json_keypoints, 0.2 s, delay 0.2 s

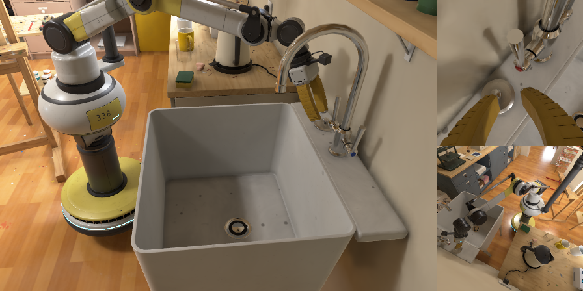R 889 280 906, 49 4 -87, 7 -100 0, 35. Camera 1181 -557 1443, -50 61 -62, 77 64 0
{"arm": {"points": [829.9, 275.8, 1010.2, 886.7, 307.4, 905.7, 890.7, 252.7, 905.7]}}

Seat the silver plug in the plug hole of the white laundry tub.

{"arm": {"points": [833.8, 291.5, 1000.6, 885.0, 328.3, 894.9, 894.4, 274.6, 894.8]}}
